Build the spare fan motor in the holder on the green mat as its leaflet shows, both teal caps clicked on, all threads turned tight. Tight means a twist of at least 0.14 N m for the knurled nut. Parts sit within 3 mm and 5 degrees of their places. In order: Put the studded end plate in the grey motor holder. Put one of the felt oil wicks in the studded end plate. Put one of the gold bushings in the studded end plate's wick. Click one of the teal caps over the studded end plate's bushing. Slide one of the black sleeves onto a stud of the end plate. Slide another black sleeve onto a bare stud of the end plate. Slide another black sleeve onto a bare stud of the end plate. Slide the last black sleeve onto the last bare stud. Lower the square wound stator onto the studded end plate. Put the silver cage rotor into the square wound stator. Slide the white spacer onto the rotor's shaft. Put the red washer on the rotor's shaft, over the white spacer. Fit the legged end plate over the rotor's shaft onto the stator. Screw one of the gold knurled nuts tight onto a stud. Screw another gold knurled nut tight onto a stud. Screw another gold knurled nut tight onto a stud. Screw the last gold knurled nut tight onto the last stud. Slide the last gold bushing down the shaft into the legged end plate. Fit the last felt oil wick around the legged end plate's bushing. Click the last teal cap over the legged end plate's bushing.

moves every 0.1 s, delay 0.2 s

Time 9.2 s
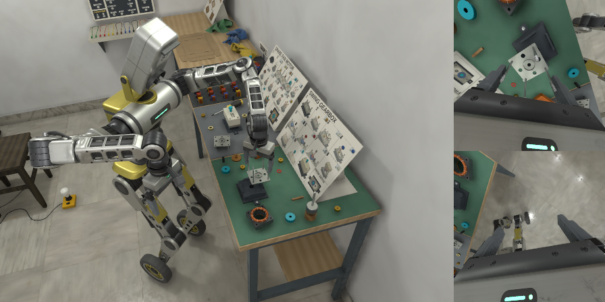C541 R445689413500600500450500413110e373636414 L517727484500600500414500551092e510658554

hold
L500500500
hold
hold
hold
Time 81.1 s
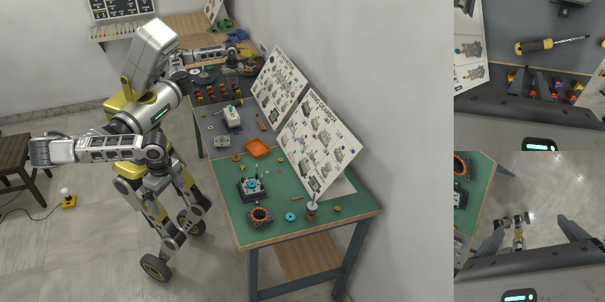C541 R445689413500600500450500413110e373636414 L496735649500600499402500481024e424687642

L500508500e501502500
hold
hold
L501499500
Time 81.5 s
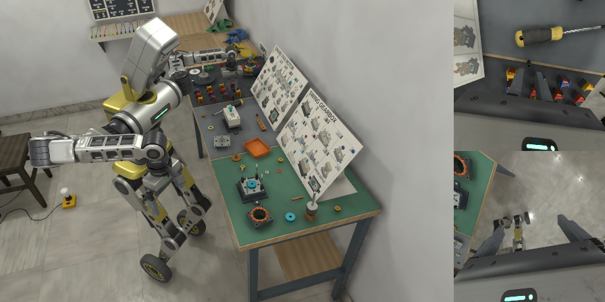C541 R445689413500600500450500413110e373636414 L495741654500600500402500479024e424688642

hold
L500500500
L500501500
L500508500
L501515500
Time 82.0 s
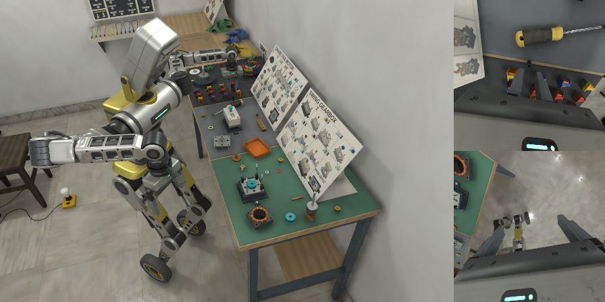C541 R445689413500600500450500413110e373636414 L495741654500600500402500479024e424688642

L501519500
L501521500
L501519500e501508499
L500515500
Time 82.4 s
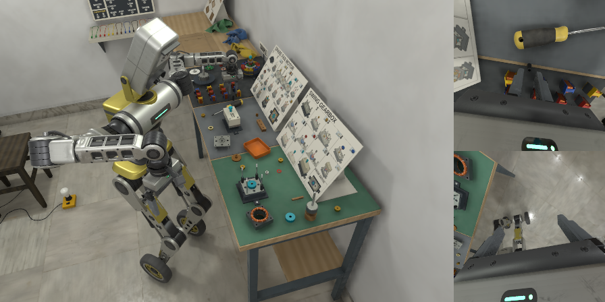C541 R445689413500600500450500413110e373636414 L495748654500600500402500479024e424689642

L500511500
L500508500
L500504500
hold
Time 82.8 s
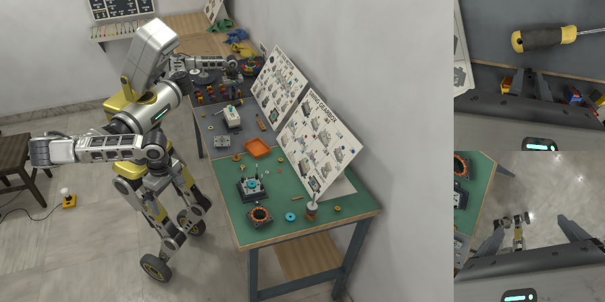C541 R445689413500600500450500413110e373636414 L496754654500600500402500479024e425691642

hold
L500500500500499500476
hold
hold
hold
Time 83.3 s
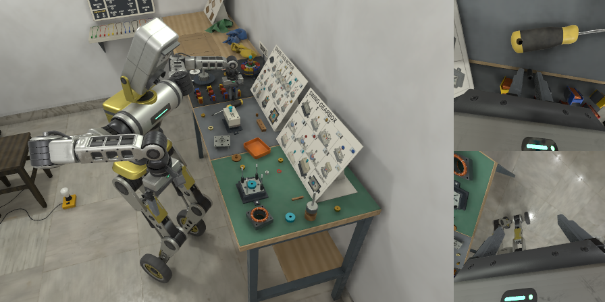C541 R445689413500600500450500413110e373636414 L496755654500600500402500479012e425692642

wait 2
L500489500
L500475500
L500459500e499491501
L500449497e499491501
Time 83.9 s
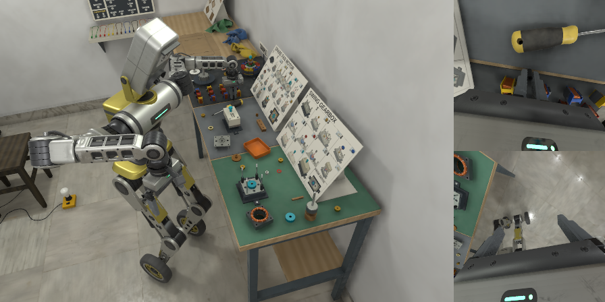C541 R445689413500600500450500413110e373636414 L496753654500600500402500478011e425691642

L500450484e502486502
L501458468e501479502
L502475453e503482502
L503490442e508492502
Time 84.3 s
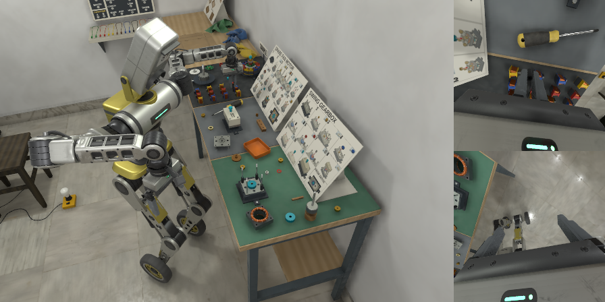C541 R445689413500600500450500413110e373636414 L496733651501600500402500478011e424686642

L503496437e516501502
L503496437e523499502
L503498437e528498503
L503498437e537497501
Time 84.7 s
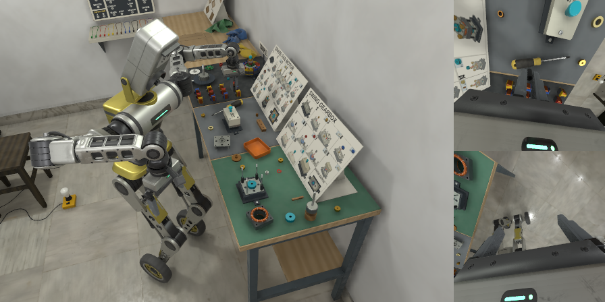C541 R445688413500600500450500413110e373636414 L497725627500600501402500478011e428681643

L502497437e545497499
L502496437e552496495
L502497437e560497490
L503496437e565497482
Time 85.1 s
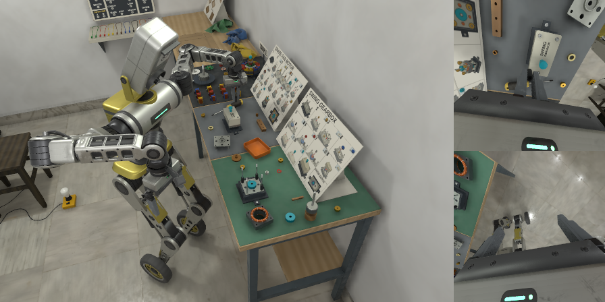C541 R445689413500600500450500413110e373635414 L499724600500600501402500478011e443680644

L503497437
L503497438
L503497438
Re499500500 L502496437e559494449
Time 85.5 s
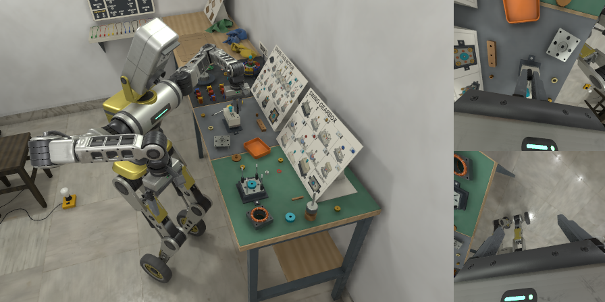C541 R445689413500600500450500413110e373636414 L501722572500600501402500478011e472678637

L502496437500500500500e552491444
L503496438
L503497438
L503497438
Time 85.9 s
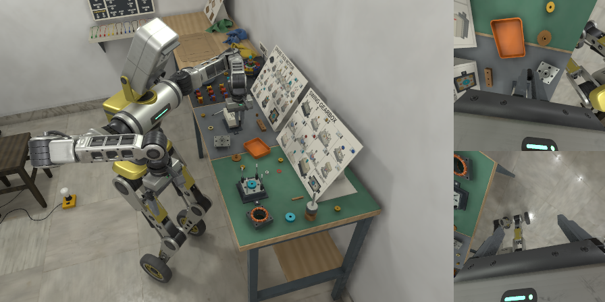C541 R445689413500600500450500413110e373635414 L502721545500600501402500478011e498676616

L503496438
L503496438
L504496438
L504497438
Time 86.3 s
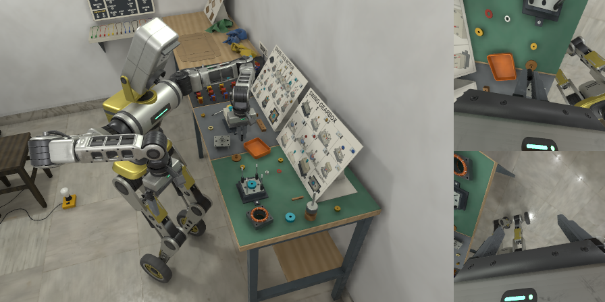C541 R445689413500600500450500413110e373635414 L504719517500600501402500478011e512674588

L504497438
L504496439
L503497444
L503500453
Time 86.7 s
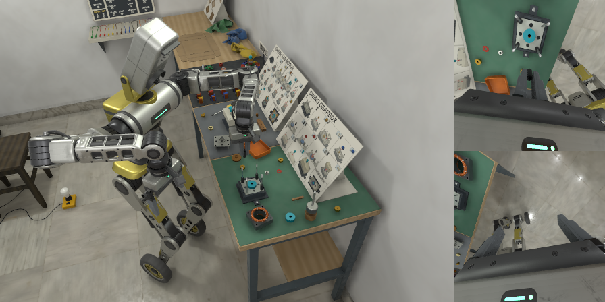C541 R445689413500600500450500413110e373635414 L506718490499600501402500478011e514672561

L503505472
L503508490
L503506499
hold
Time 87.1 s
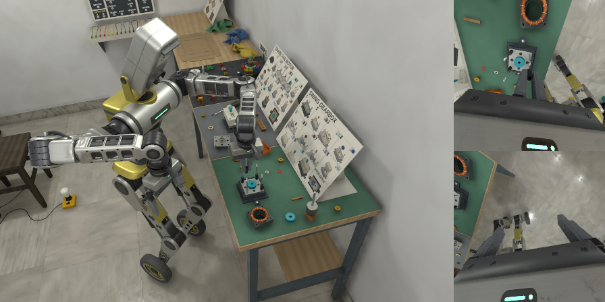C541 R445689413500600500450500413110e373635414 L507718470500600501402500478011e509672541

hold
hold
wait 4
L500506500
L499511500
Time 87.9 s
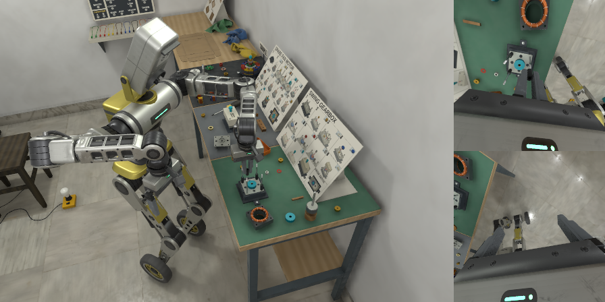C541 R445689413500600500450500413110e373635414 L507719470500600500402500478011e509672541

L499511500
L499509501
L500508501
L500508500
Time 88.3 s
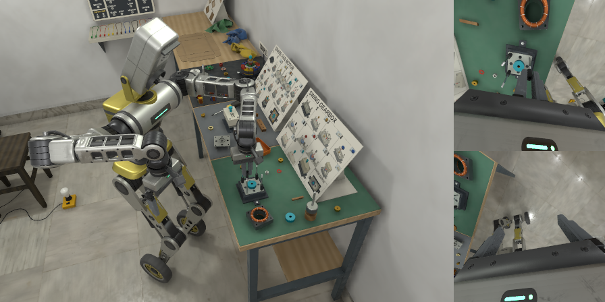C541 R445689413500600500450500413110e373635414 L507723470500600500402500478011e509674542

L500515500
L500523500
L500528500
L500529500
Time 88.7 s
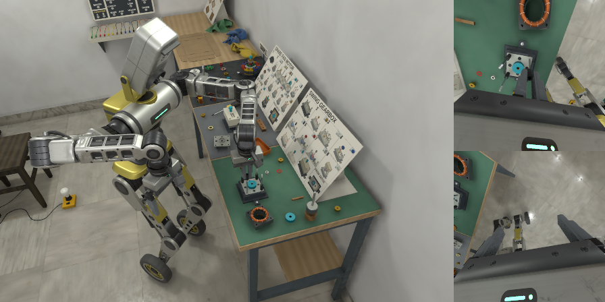C541 R445689413500600500450500413110e373635414 L507728470500600500402500478011e509677542

L500529500
L500526500
L500519500
L500512500
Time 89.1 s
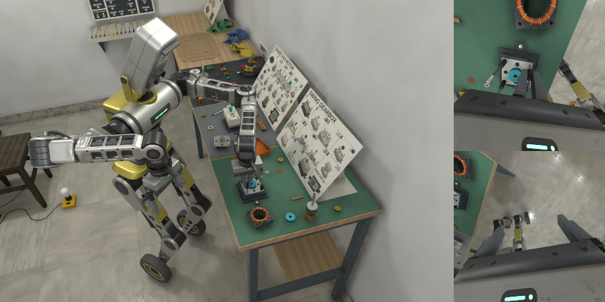C541 R445689413500600500450500413110e373635414 L507740470500600500402500478011e509683542

L500506500
hold
hold
L500500500500500500510
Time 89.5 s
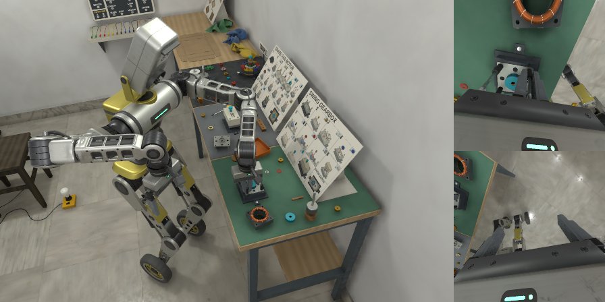C541 R445689413500600500450500413110e373635414 L507746470500600500402500478011e509686542

L500500500500500500507
hold
hold
hold
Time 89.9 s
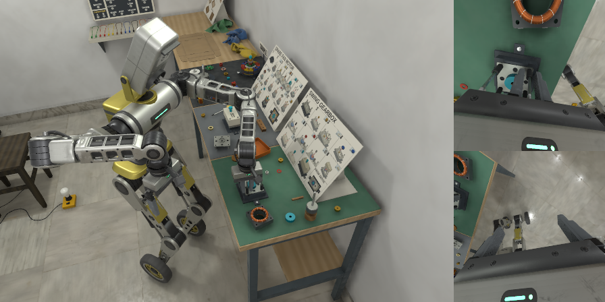C541 R445689413500600500450500413110e373635414 L507746470500600500402500478018e509686542

hold
L501490500e501491500
L501478500
L500463500
L498453501
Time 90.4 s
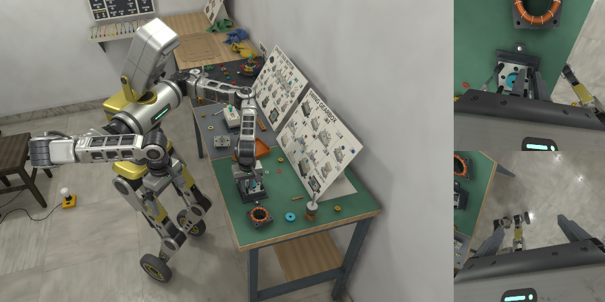C541 R445689413500600500450500413110e373636414 L507743470500600500402500478018e509684542

L493451509
L485458519500501500500
L476478532
L470499540
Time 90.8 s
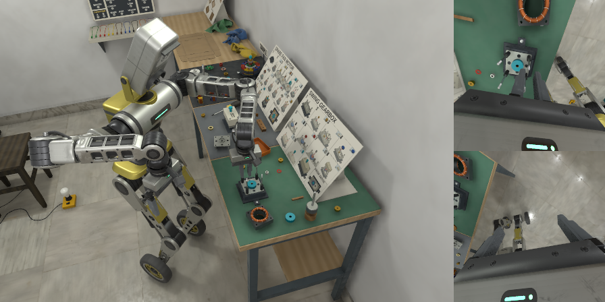C541 R445689413500600500450500413110e373636414 L505724473500600500402500479018e510675544

L473519536
L479532527
L489532514
L496523504
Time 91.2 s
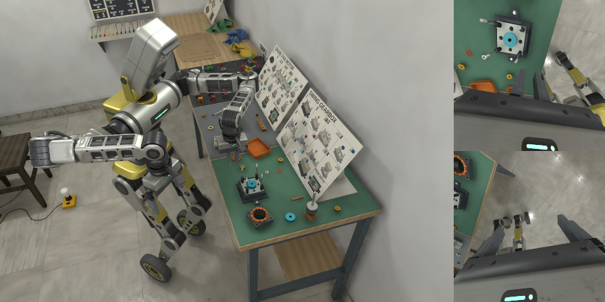C541 R445689414500600500450500413110e373636414 L493725488501600499402501479018e513674556

L499513501
hold
hold
hold
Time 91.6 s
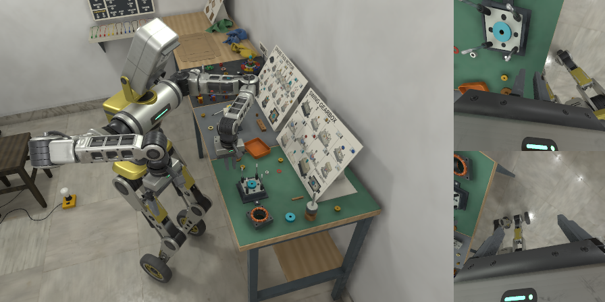C541 R445689413500600500450500413110e373636414 L491734490500600500402500479018e514679558

B498500496
B491500484
B482500467
R497499500 L498499499 B475501451
B470502441
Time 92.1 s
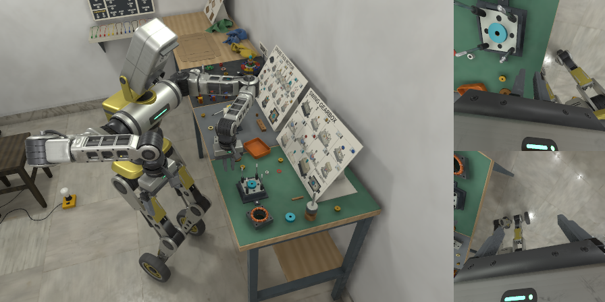C541 R439689413500600500447500415110e369636415 L488734488500600500402500482018e513679557

R499500500 L499500500500501500500 B467502436
B467502436
B470502442
B476501453
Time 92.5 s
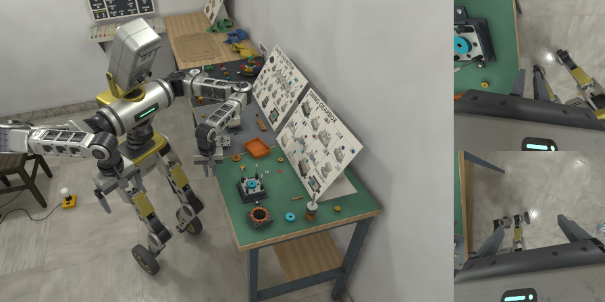C541 R406689416500600500432500426110e340636430 L468734481500600500400500502018e506679544

B484500468
B493500485
R503501499 L502501500500499500500
hold
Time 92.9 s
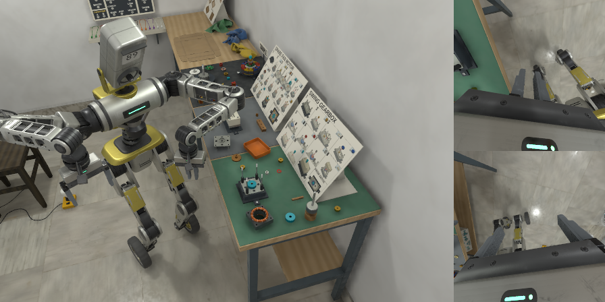C541 R384688422500600500424500435110e317636446 L453734478500600500401500514018e498679535

R501500500 L501500500
hold
hold
hold
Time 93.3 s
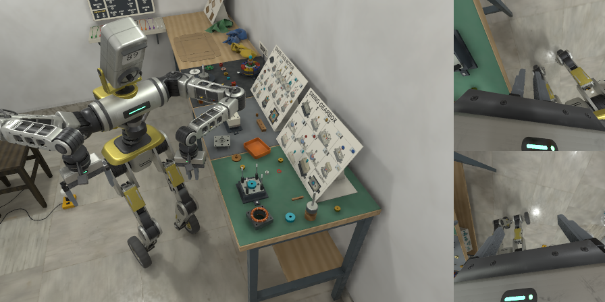C541 R384689422500600500424500435110e317636446 L454734478500600500401500513018e498679535

hold
B504500497
B512500490
B522500482
B532499474
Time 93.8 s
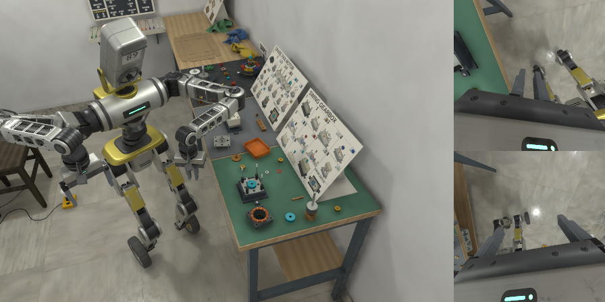C541 R384688421500600500423500436110e317636446 L454734477500600500401500514018e498679534

B540499466
B548498460
R499500499 B554498455
B559497450
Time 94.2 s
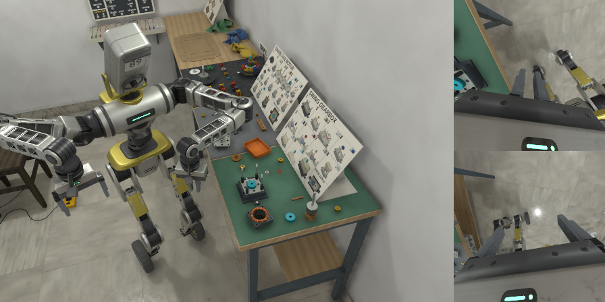C541 R382689409500600500418500443110e317636441 L457734459500600500403500523018e505679515

L499500499 B563497446
B566497445
R500501500 B567497444
B566496444
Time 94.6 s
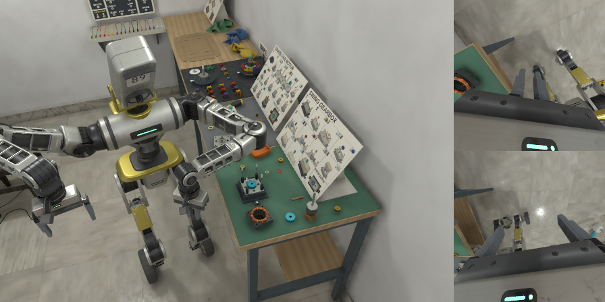C541 R377688389500600500410500457110e317636431 L458734426500600500407500538018e514679475

B564496446
B561497449
B556498452
B550498457
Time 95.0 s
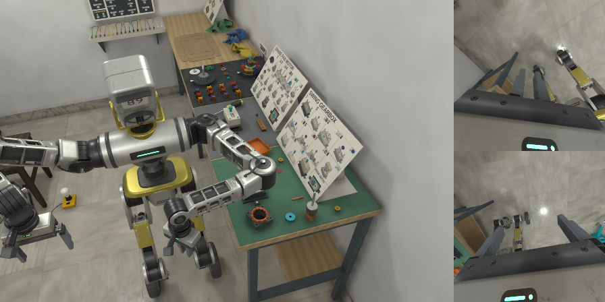C541 R367689368500600500404500473110e316636420 L454734391500600500415500553018e518679429

L500500501 B543498464
B535499471
B526499478
R501499501 B516500486
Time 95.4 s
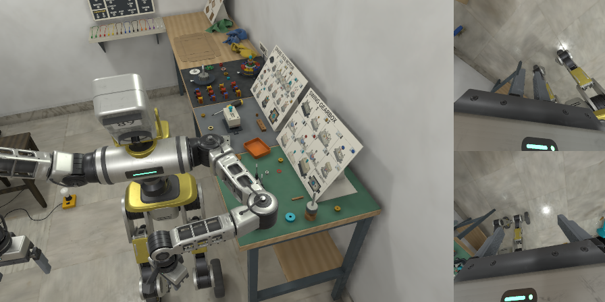C541 R358689354500600500401500485110e314636412 L447734366500600500423500563018e515679394

L501499501 B507500494
R501499501 L501499501 B501500503
B499500512
B500500520
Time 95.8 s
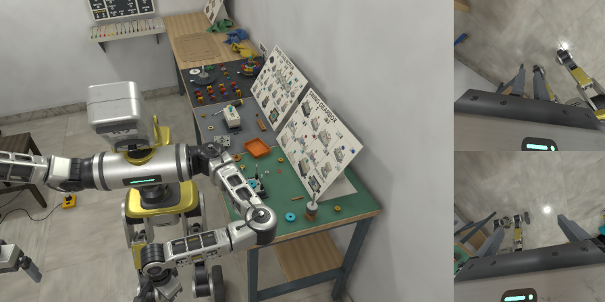C541 R355689350500600500401500488110e312636409 L444734359500600500425500566018e513679382

B500500528
R501500499 B500500535
B501500543
L501500500 B501500550
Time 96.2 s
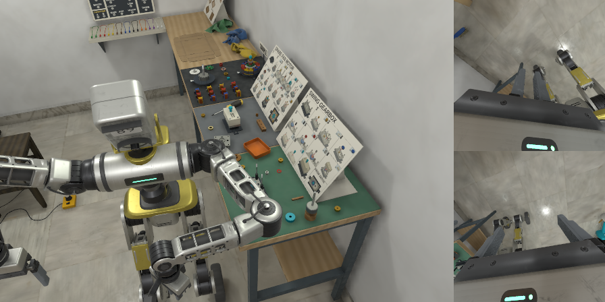C541 R363689346500600500402500481110e315636403 L451734361500600500420500560018e516679387

R501501499 B500500557
B500500562
L500500501 B500500567
B500500572
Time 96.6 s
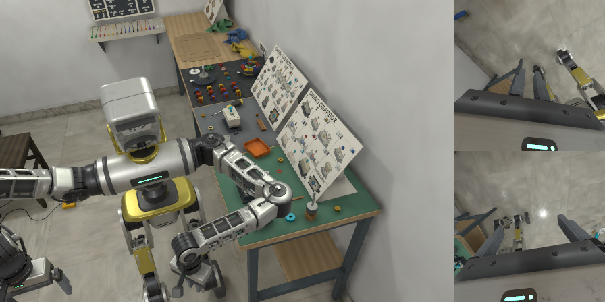C541 R381689338500600500406500466110e325635387 L466734367500600500412500547018e526679403

B500500576
B500500578
B500500579
B500500580
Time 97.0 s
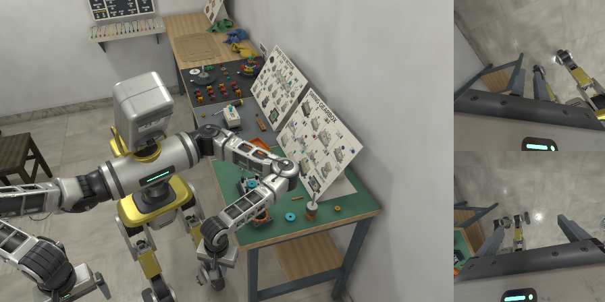C541 R408689332500600500416500445110e342635367 L484734379500600500403500526018e534679427

B500500581
B500500580
B500500578
B500500575
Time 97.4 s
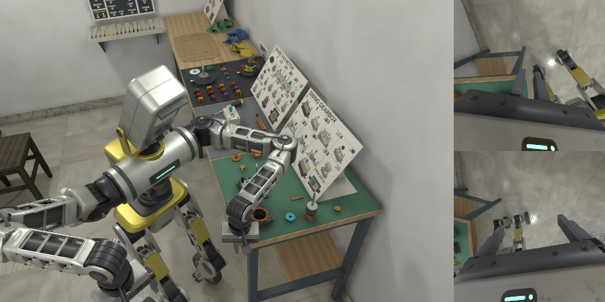C541 R435689332500600500430500429110e365635351 L499734395500600500400500504018e537679456

B501500572
B501500567
B500500562
B500500556
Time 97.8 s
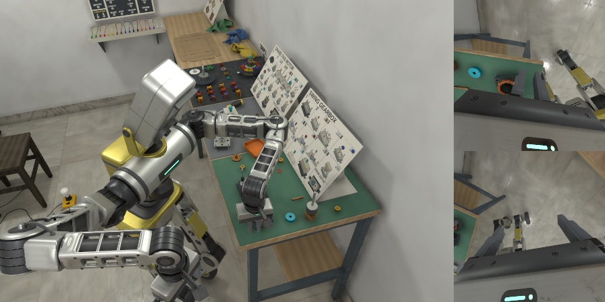C541 R466689340500600500451500413110e391635340 L511734417500600500402500478018e534679483

B500500550
B500500543
B500500535
R499500499 B500500527
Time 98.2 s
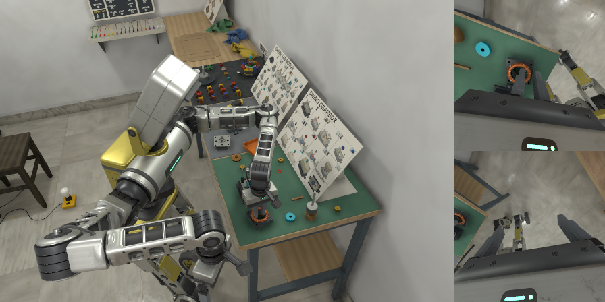C541 R485689349500600500466500406110e412635337 L516734432500600500407500462018e527679502

B500500520
L500500499 B500500511
R499500500
hold
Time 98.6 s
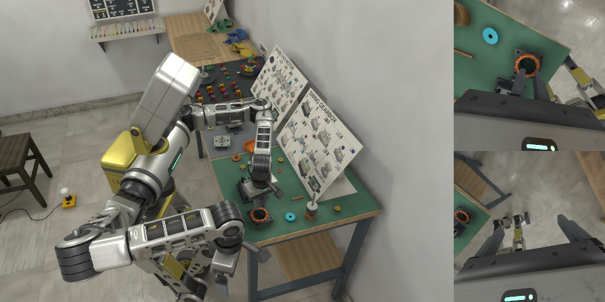C541 R492689354500600500474500404110e422636336 L518734440500600500411500455018e522679511

hold
hold
L499504504
L498508507
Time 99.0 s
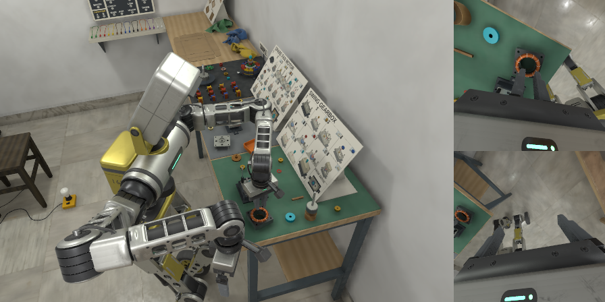C541 R492689354500600500474500404110e422636336 L518734440500600500411500455018e522679512

L499510506500499500500
L500508503
L500504500
hold
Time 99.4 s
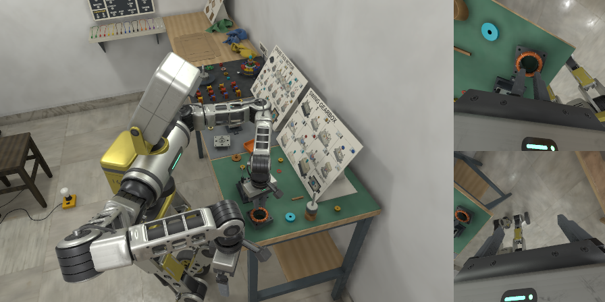C541 R492689354500600500474500404110e422636336 L517737442500600500411500454018e522681514

hold
L500500500
L500500500500500500540
L500500500500500500540
L500500500500500500540
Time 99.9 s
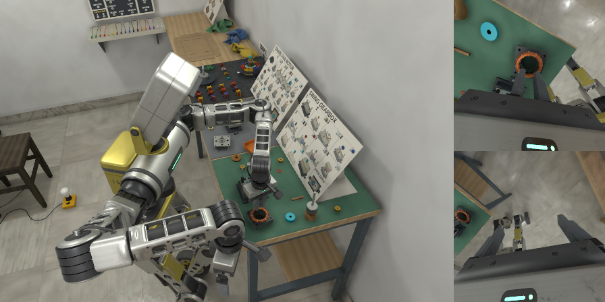C541 R492689354500600500474500404110e422636336 L517738442500600500411500454018e522681514

L500500500500500500532
hold
hold
hold
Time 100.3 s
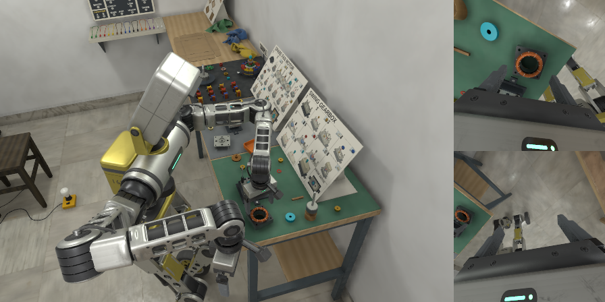C541 R492689354500600500474500404110e422636336 L517738442500600500411500454090e522681514

hold
L500510500
L501521500499501500500
L501525500
L500524501500500500500
L500523500
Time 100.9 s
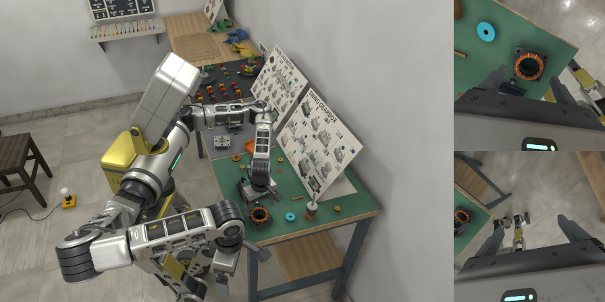C541 R492689354500600500474500404110e422636336 L517742442500600500411500455090e522684514

L500521500
L500516500
L500510500
L500505500
